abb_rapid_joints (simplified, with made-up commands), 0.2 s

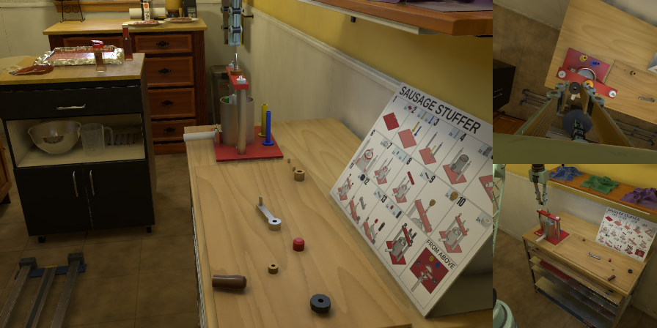R joints -25 37 76 -1 67 -168, 826 367 1185, 0 -1 -100, 22 -98 1, 29. Torso joints 147. Base. Camera 656 -946 1378, 14 90 -41, 99 -16 -1
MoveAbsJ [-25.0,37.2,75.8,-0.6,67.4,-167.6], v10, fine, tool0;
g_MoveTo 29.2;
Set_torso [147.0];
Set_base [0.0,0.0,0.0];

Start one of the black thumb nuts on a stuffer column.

MoveAbsJ [-26.7,39.6,73.9,0.3,66.3,-167.9], v300, fine, tool0;
g_MoveTo 0.0;
